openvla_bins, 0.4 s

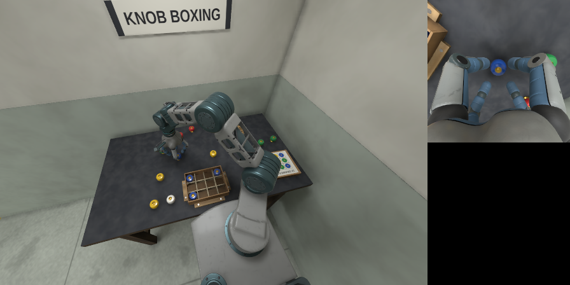R -217 55 822, 0 64 77, -25 -75 62, 54, tips 0 -36 158, 37 0 157, 0 37 158, -36 0 158. Base. Camera 741, 0 -64 -77

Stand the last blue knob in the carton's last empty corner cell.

129 144 147 128 128 128 71 128 134 128 123 128 128 128 122 128 133 128 128 128 128 128
